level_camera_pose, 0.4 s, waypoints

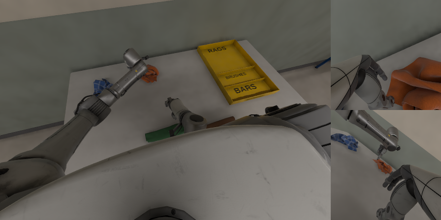R 30 560 266, -13 96 26, -36 -29 89, 55, tips 13 15 134, 26 87 136, 7 87 135, -11 43 71. L -223 613 620, 1 100 3, 55 2 -84, 27, tips 14 -21 134, 17 -81 136, 6 -47 80, -11 -43 71. Base. Camera 1462, 0 90 44, 100 0 0
R508640317487596526464471589055t500500500i500500500m500500500r500500500 L444653405501600503555502416027t500500500i500500500m500500500r500500500 B500500500

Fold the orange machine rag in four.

Rm500499500r500501500 L444655405500600503559503419025t500499500i500502500m501500500
